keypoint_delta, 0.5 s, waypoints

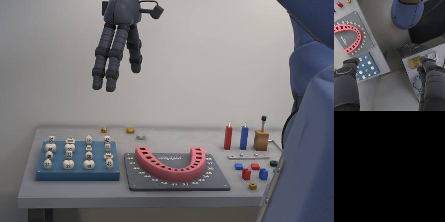R -83 267 1125, 0 100 1, -31 0 -95, 152, tips 0 -92 177, 15 90 178, -15 90 178. Base. Camera 1420, 2 30 95, 100 -7 0

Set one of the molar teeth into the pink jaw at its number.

R496504507500501498500499498i500500500m500500500 B495502503
